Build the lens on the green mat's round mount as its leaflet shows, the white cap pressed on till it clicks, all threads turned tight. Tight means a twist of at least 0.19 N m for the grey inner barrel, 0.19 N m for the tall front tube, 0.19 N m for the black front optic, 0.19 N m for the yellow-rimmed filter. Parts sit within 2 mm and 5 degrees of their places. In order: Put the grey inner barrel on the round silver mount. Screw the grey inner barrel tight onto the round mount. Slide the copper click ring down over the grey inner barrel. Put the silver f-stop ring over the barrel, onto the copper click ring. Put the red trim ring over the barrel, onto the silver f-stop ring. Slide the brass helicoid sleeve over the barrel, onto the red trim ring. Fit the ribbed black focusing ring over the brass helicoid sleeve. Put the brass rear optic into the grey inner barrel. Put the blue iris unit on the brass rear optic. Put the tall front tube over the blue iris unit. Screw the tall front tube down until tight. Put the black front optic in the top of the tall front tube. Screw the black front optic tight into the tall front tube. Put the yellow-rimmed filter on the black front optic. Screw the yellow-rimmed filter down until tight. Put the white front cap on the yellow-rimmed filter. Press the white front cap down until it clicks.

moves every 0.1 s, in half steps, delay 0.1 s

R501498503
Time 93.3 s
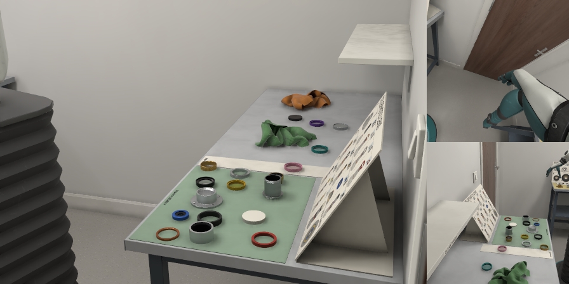C521 R403587419500600500580500440096t515488623i521606624m504606625r487607622l472604602e321492411

R501504503
R501516503e494524498
R503528503e492540498
R504532501e492544499
R504518501e492530499
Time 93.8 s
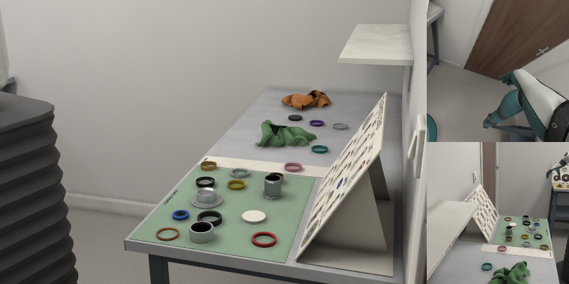C521 R403592419500600500580500440096t515488623i521606624m504606625r487607622l472604602e321495410

Re492512499
R501496503
hold
hold
hold
B500501502
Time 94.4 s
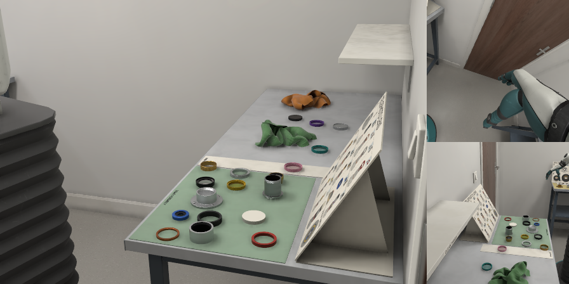C521 R403593419500600500580500440096t515488623i521606624m504606625r487607622l472604602e321498410

B499505509
B498511520
B497517531
B496522540
B495526549
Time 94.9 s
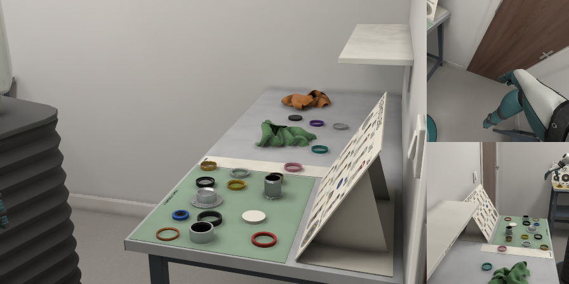C521 R410594424500600501583500444096t515488623i521606624m504606625r487607622l472604602e329498412

B494530557
R501498503 B493534564
B492538570
B491540574
B490541578
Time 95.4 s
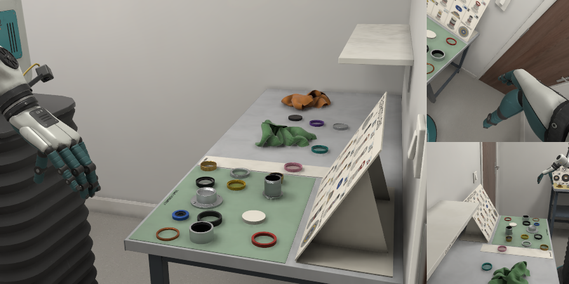C521 R437594454500600501593500464096t515488623i521606624m504606625r487607622l472604602e361498424

B490543581
B490543582
B490543580
B490541577
B491540575
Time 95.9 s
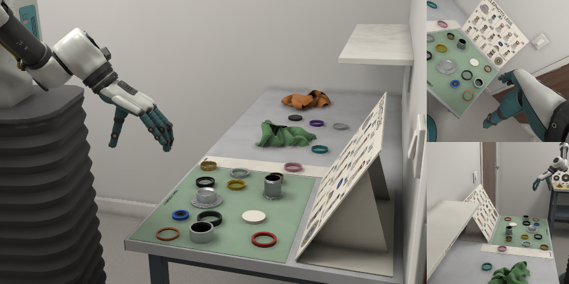C521 R462594502500600500600500493096t515488623i521606624m504606625r487607622l472604602e398498450

B492536569
B493533563
B494530556
B495526548
B496520538
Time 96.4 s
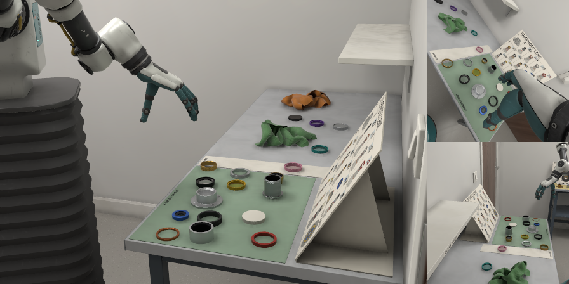C521 R472594546500600500598500518096t515488623i521606624m504606625r487607622l472604602e422499479

B497515528
B498510518
B499504508
hold
hold
